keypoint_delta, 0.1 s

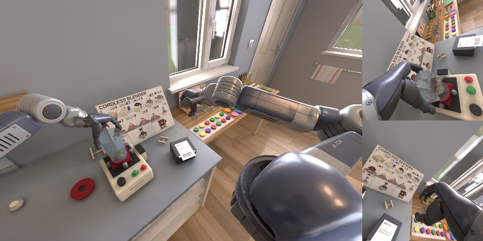R 27 322 466, -17 94 29, -42 -33 84, 38, tips 15 20 124, 24 74 126, 6 74 125, -10 40 66, -22 39 60. L -298 391 371, 0 100 0, -29 0 -96, 96, tips 15 13 122, 24 -106 124, 6 -106 125, -10 -40 66, -21 -39 59. Base. Head -33 39. Camera 653, 0 64 77, 100 0 0

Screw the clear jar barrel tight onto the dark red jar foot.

R500500500498499504502502496t500500500i500500500m500500500r500500500l500500500 L500500500502500507498500494t500488502i499508501m500506500r500500500l500499499 B500500500
